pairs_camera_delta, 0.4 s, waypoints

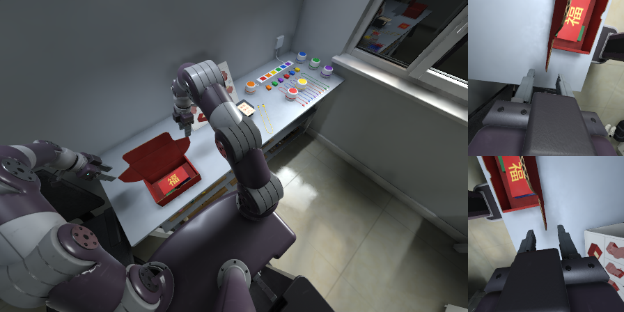R -244 -126 800, -18 61 77, -63 -68 39, 45. L -528 74 682, 18 37 91, 63 67 -39, 45. Base. Camera 876, 0 -50 -86

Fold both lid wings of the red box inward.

R: position x=-9 y=+33 z=+44 rotation rx=-0.1 ry=-0.2 rz=-0.5 | L: position x=+13 y=+22 z=+51 rotation rx=-0.1 ry=-0.2 rz=-0.5 | base forward=+0 left=+0 turn_left=+0.0
